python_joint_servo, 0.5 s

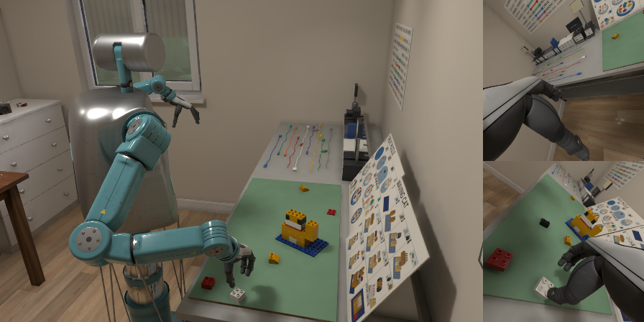R joints -45 28 46 122 77 -67 -50, 208 -436 77, 0 0 -100, 88 48 0, 45, tips 15 17 124, 24 77 125, 6 77 125. L joints -52 69 66 130 73 -69 22, 350 446 276, 0 0 -100, -100 0 0, 96, tips 15 12 123, 21 -106 124, 4 -106 125. Torso joints 383. Base. Camera -121 -1202 781, 38 84 -39, 90 -43 -3
right.servo_j([-0.794, 0.481, 0.796, 2.136, 1.337, -1.166, -0.878])
right.gripper.move(0.045)
right.move_thumb(0.015, 0.017, 0.124)
right.move_index(0.024, 0.077, 0.125)
right.move_middle(0.006, 0.077, 0.125)
left.servo_j([-0.907, 1.199, 1.160, 2.271, 1.278, -1.209, 0.378])
left.gripper.move(0.096)
left.move_thumb(0.015, 0.012, 0.123)
left.move_index(0.021, -0.106, 0.124)
left.move_middle(0.004, -0.106, 0.125)
torso.move(0.383)
base.move(0.000, 0.000, 0.000)

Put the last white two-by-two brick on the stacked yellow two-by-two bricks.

right.servo_j([-0.805, 0.460, 0.791, 2.090, 1.361, -1.148, -0.959])
right.gripper.move(0.046)
right.move_thumb(0.015, 0.016, 0.124)
right.move_middle(0.006, 0.078, 0.125)
